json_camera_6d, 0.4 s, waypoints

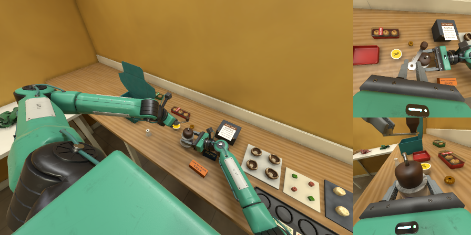R 62 113 785, -79 -21 57, 58 -58 58, 73. L -7 20 703, 49 25 84, 66 52 -54, 21. Base. Head 37 44. Camera 689, 0 -71 -70
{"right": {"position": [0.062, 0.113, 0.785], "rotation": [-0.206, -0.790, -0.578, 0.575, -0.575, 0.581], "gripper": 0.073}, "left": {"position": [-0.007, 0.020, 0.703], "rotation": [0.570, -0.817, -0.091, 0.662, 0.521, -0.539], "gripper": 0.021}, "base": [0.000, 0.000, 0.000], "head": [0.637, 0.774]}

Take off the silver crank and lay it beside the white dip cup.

{"right": {"position": [0.062, 0.112, 0.783], "rotation": [-0.206, -0.789, -0.579, 0.575, -0.577, 0.581], "gripper": 0.065}, "left": {"position": [-0.061, 0.056, 0.748], "rotation": [0.545, -0.836, -0.071, 0.696, 0.498, -0.518], "gripper": 0.012}, "base": [0.000, 0.000, 0.000], "head": [0.637, 0.773]}
